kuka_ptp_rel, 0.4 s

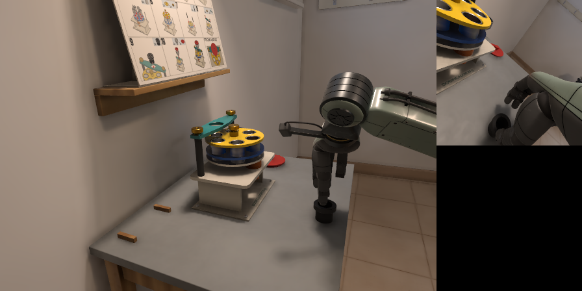R joints 10 -11 121 -39 -105 77, 372 -178 76, 0 -1 -100, -16 -99 1, 55, tips 19 19 148, 31 93 150, 8 94 149, -14 48 79. Torso joints 654. Camera 500 439 397, 17 -93 -32, -99 -15 -6

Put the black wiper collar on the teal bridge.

PTP_REL {A1 -1.04, A2 -0.89, A3 -0.69, A4 0.19, A5 -0.05, A6 2.47}
